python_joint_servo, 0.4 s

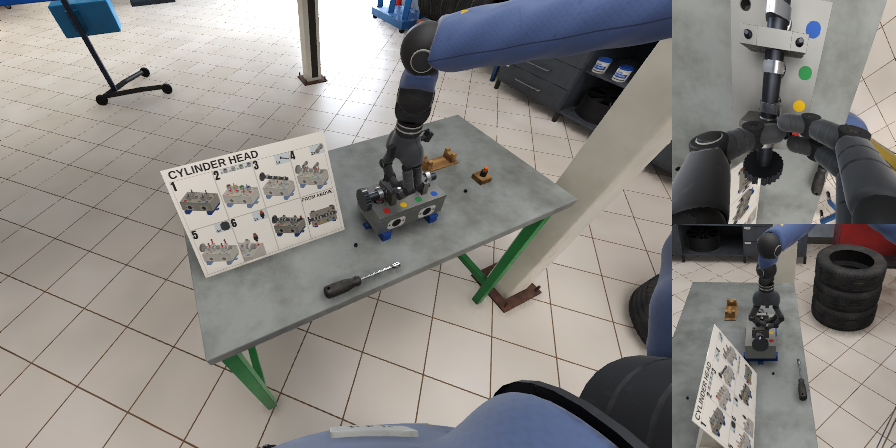R joints 113 48 -122 113 -71 8 -45, 702 -313 975, 0 0 -100, -96 -30 0, 0, tips 0 -10 158, 15 2 157, -15 15 161. Torso joints 728. Base. Head -12 49. Camera 133 -23 1540, 64 -13 -76, -21 -98 0
arm.servo_j([1.969, 0.837, -2.131, 1.970, -1.231, 0.140, -0.789])
arm.gripper.move(0.000)
arm.move_thumb(0.000, -0.010, 0.158)
arm.move_index(0.015, 0.002, 0.157)
arm.move_middle(-0.015, 0.015, 0.161)
torso.move(0.728)
base.move(0.000, 0.000, 0.000)
head.move(-0.209, 0.854)

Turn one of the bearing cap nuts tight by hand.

arm.servo_j([1.944, 0.856, -2.090, 1.984, -1.261, 0.125, -0.005])
arm.move_thumb(0.000, 0.003, 0.150)
arm.move_index(0.015, -0.003, 0.154)
arm.move_middle(-0.015, -0.002, 0.152)
